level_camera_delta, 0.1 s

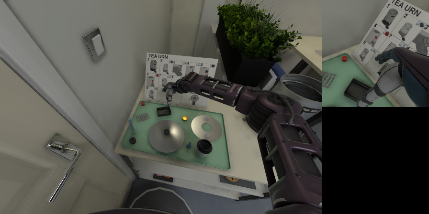R 29 464 468, -35 93 -7, -19 0 98, 81, tips 13 -11 103, 20 89 104, 6 90 105, -8 33 56, -18 32 50. Base. Head 11 50. Camera 614, 0 76 65, 100 0 0

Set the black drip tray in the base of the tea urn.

R499521500500500500500t500500500i500500500m500500500r500500500l500500500
